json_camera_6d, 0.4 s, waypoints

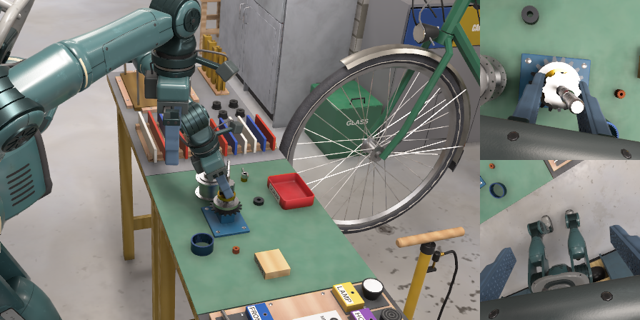R -109 -35 984, -7 85 52, 5 52 -85, 110. L -33 67 1437, 35 75 56, 21 52 -83, 35. Base. Camera 904, 7 -85 -52
{"right": {"position": [-0.109, -0.035, 0.984], "rotation": [0.996, 0.030, 0.081, 0.053, 0.523, -0.851], "gripper": 0.110}, "left": {"position": [-0.033, 0.067, 1.437], "rotation": [0.914, -0.406, -0.027, 0.205, 0.518, -0.831], "gripper": 0.035}, "base": [0.000, 0.000, 0.000]}

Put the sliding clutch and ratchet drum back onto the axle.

{"right": {"position": [-0.110, -0.035, 0.984], "rotation": [0.996, 0.030, 0.081, 0.053, 0.523, -0.851], "gripper": 0.110}, "left": {"position": [-0.033, 0.067, 1.437], "rotation": [0.917, -0.397, -0.039, 0.191, 0.524, -0.830], "gripper": 0.050}, "base": [0.000, 0.000, 0.000]}
